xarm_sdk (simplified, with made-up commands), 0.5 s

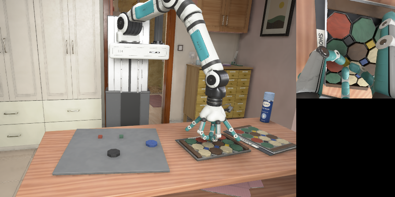R 557 322 28, 0 0 -100, 85 -53 0, 15, tips 0 -15 132, 106 -34 135, 9 13 133, -10 12 133, -106 -34 135. Base. Camera 1347 -52 412, -96 13 -26, 13 99 4
arm.set_servo_cartesian([556.6, 321.7, 28.0, -179.9, -0.1, 58.0])
arm.set_gripper_position(80)
arm.move_thumb(0.0, -15.0, 132.5)
arm.move_index(106.5, -34.4, 135.1)
arm.move_middle(9.3, 12.5, 132.6)
arm.move_ring(-9.7, 12.4, 132.6)
arm.move_little(-106.1, -34.4, 135.3)
base.move(0.0, 0.0, 0.0)

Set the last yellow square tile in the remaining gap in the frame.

arm.set_servo_cartesian([556.5, 321.4, 16.5, -179.9, 0.0, 57.5])
arm.set_gripper_position(64)
arm.move_thumb(0.0, -13.5, 132.0)
arm.move_index(106.2, -34.2, 135.3)
arm.move_middle(8.8, 10.7, 131.6)
arm.move_ring(-8.8, 11.9, 132.1)
arm.move_little(-106.3, -34.4, 135.3)
